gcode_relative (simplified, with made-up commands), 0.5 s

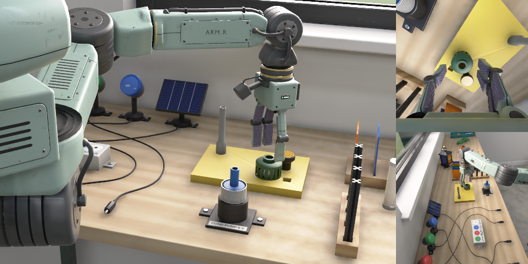R 780 150 84, 0 0 -100, 28 96 0, 67. Base. Camera 16 -612 576, 55 73 -40, 80 -60 2

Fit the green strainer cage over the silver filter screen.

G91 G1 X-1.0 Y0.5 Z-22.2
